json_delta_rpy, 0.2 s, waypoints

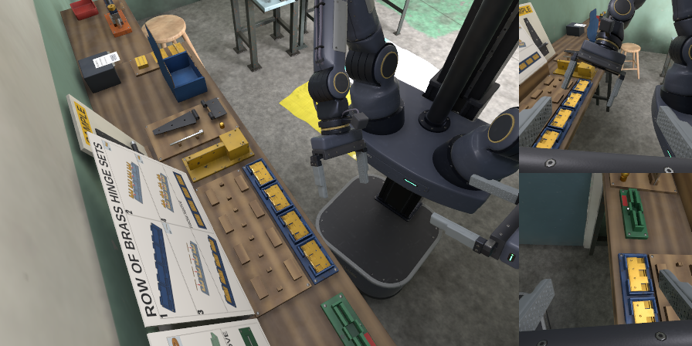R 408 -25 168, 38 59 -71, 92 -29 25, 110. L 383 174 302, -8 -95 -29, -99 9 -4, 110. Base. Camera 809 158 824, -37 -44 -82, -71 71 -6

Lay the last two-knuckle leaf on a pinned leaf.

{"right": {"position": {"x": -9.8, "y": 1.9, "z": 0.5}, "rotation": {"roll": 2.2, "pitch": -1.2, "yaw": 0.5}}, "left": {"position": {"x": 0.2, "y": 0.0, "z": -0.1}, "rotation": {"roll": 0.0, "pitch": -0.1, "yaw": 0.0}}, "base": {"forward": -0.2, "left": 0.0, "turn_left": 0.0}}
